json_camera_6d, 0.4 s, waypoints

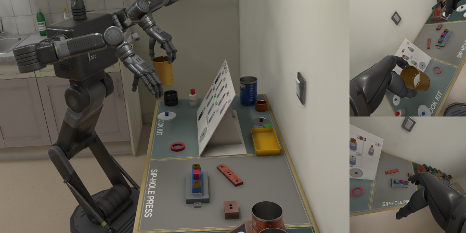R -99 -93 1573, 9 89 44, 85 16 -50, 96, tips 15 -12 123, 21 106 124, 4 106 125, -13 107 122, -28 104 102. L -54 -239 1807, 8 90 43, -85 -16 51, 72, tips 15 -4 125, 24 -91 125, 6 -91 125, -10 -42 56, -22 -41 51. Base. Camera 925, -8 -90 -43
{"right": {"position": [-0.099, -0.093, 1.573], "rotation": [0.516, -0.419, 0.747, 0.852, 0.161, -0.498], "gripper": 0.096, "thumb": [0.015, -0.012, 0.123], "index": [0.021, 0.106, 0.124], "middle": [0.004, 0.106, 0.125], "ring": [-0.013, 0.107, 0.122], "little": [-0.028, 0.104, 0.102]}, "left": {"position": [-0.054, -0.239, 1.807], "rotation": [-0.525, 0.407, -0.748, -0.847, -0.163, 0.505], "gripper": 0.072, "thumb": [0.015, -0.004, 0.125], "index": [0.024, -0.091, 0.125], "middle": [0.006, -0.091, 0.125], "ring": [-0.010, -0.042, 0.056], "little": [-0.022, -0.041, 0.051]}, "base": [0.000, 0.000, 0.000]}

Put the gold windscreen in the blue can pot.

{"right": {"position": [-0.099, -0.093, 1.573], "rotation": [0.516, -0.418, 0.747, 0.852, 0.161, -0.498], "gripper": 0.096, "thumb": [0.015, -0.012, 0.123], "index": [0.021, 0.106, 0.124], "middle": [0.004, 0.106, 0.125], "ring": [-0.013, 0.107, 0.122], "little": [-0.028, 0.104, 0.102]}, "left": {"position": [-0.006, -0.351, 1.797], "rotation": [-0.524, 0.408, -0.748, -0.848, -0.164, 0.505], "gripper": 0.058, "thumb": [0.015, -0.017, 0.125], "index": [0.024, -0.083, 0.126], "middle": [0.006, -0.085, 0.125], "ring": [-0.010, -0.042, 0.056], "little": [-0.021, -0.041, 0.051]}, "base": [0.000, 0.000, 0.000]}
